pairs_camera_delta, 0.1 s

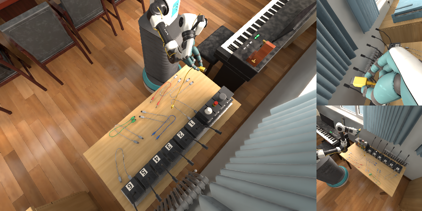R 200 -191 745, 63 73 26, -68 69 -26, 5, tips 13 33 124, 16 60 126, 7 45 62, -10 43 56, -22 42 51. Base. Camera 1199, 0 -35 -94

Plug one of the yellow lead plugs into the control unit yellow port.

position x=-1 y=+2 z=+0 rotation rx=+0.1 ry=+0.1 rz=-0.1 grip=-5 thumb thumb_x=+2 thumb_y=+11 thumb_z=-3 index index_x=+2 index_y=-11 index_z=-4 middle middle_x=+0 middle_y=+0 middle_z=+1 ring ring_x=+0 ring_y=+0 ring_z=+0 little little_x=+0 little_y=+0 little_z=+0 | base forward=+4 left=+33 turn_left=+0.0
